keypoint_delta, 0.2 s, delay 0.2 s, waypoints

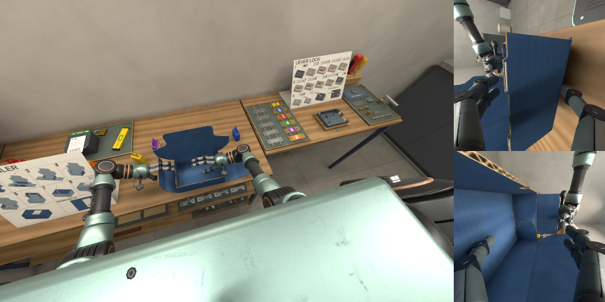R -137 693 321, -95 21 -23, -20 -98 -5, 115, tips 0 -66 146, 12 66 147, -12 66 147. L -278 670 284, 82 53 20, -51 85 -13, 100, tips 0 60 145, 12 -57 147, -12 -57 146. Base. Camera 771, 0 86 52, 100 0 0

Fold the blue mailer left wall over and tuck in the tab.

R501513500498504496503481495t500480492i500500500m500500500 L507504505554458513498422499t500499500i500498500m500499500 B500501500
